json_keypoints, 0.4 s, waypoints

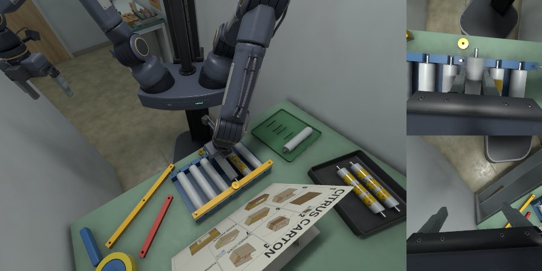R 342 -392 1129, 0 0 -100, 0 100 0, 110. L 421 125 863, -29 -18 -94, -55 84 0, 31. Base. Camera 810 135 1454, -63 -8 -78, -1 100 -9
{"right": {"points": [341.7, -391.7, 1249.2, 341.5, -456.5, 1129.1, 341.5, -326.5, 1129.3]}, "left": {"points": [455.2, 147.5, 975.4, 406.9, 146.6, 862.6, 434.6, 104.1, 862.5]}, "base": [0.0, 0.0, 0.000]}

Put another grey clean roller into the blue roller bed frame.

{"right": {"points": [341.7, -391.2, 1249.3, 341.6, -456.1, 1129.3, 341.6, -326.1, 1129.4]}, "left": {"points": [464.0, 154.7, 973.5, 423.6, 139.8, 861.1, 434.7, 123.2, 861.1]}}
